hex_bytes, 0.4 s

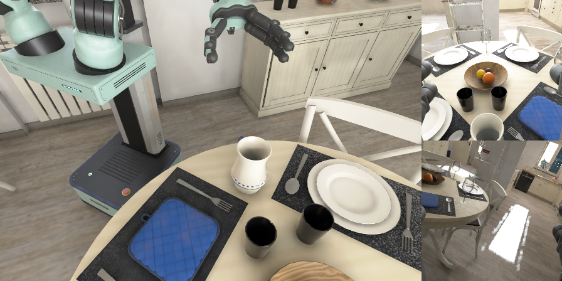R -744 260 511, 62 7 -78, -74 -29 -61, 152, tips 0 -92 177, 15 90 178, -15 90 178. L 80 225 489, 21 25 -95, -97 -4 -22, 142, tips 0 82 178, 15 -82 179, -15 -82 179. Camera 620, 0 71 70, 100 0 0

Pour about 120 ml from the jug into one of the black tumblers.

8008008008008008000008008008008008008008008008003D3794A278F74CE7DF1CC8008747DE8007A67E78007A67E7
